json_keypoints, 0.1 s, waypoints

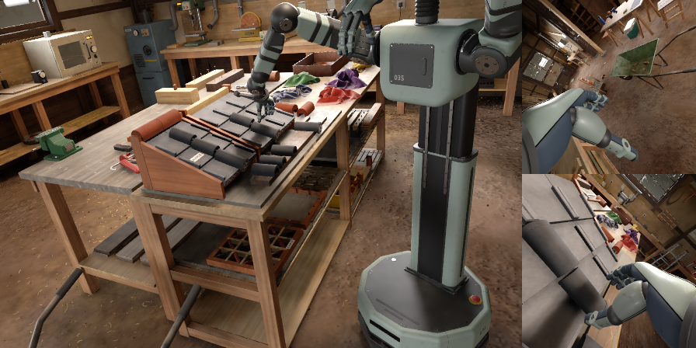R 245 -604 983, 2 -20 -98, -90 -42 7, 65, tips 13 0 104, 18 78 106, 4 78 105, -10 78 102. L 518 119 1353, 0 0 -100, -100 0 0, 81, tips 13 10 103, 18 -89 104, 3 -89 105, -11 -90 102. Base. Camera 1214 681 1516, -52 -73 -44, -77 63 -14
{"right": {"points": [243.2, -580.2, 1100.7, 283.8, -585.9, 980.2, 206.9, -621.7, 986.0], "thumb": [12.6, 0.4, 104.3], "index": [17.9, 78.2, 105.5], "middle": [3.6, 77.9, 105.5], "ring": [-10.1, 78.5, 102.3]}, "left": {"points": [518.5, 118.8, 1472.9, 468.0, 118.9, 1352.9, 568.6, 118.9, 1352.8], "thumb": [12.6, 10.3, 103.3], "index": [17.7, -89.0, 104.3], "middle": [3.4, -89.5, 105.3], "ring": [-10.6, -90.1, 102.1]}, "base": [0.0, 0.0, 0.000]}

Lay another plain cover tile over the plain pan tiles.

{"right": {"points": [238.6, -516.9, 1069.3, 277.8, -518.2, 948.1, 200.6, -553.9, 953.5], "thumb": [12.7, 0.7, 105.0], "index": [17.9, 77.6, 105.6], "middle": [3.6, 77.3, 105.5], "ring": [-10.1, 77.9, 102.3]}, "left": {"points": [518.2, 117.7, 1472.4, 467.9, 117.7, 1352.4, 568.5, 117.7, 1352.4]}, "base": [0.1, 0.0, 0.001]}
